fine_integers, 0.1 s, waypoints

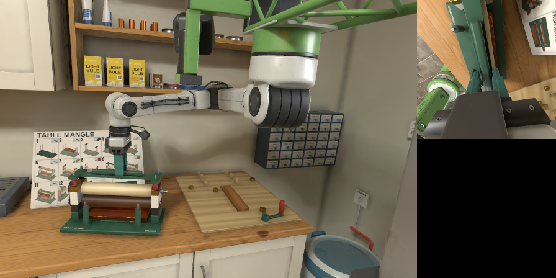R 682 370 1092, 0 0 -100, 98 -21 0, 26. Base. Camera -210 300 1423, 94 -25 -23, -24 -97 6
68163,37018,109241,24460,19706,53,2581,0,0,0

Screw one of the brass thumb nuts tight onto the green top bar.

68745,36281,111924,24543,19603,25,2581,1,2,5
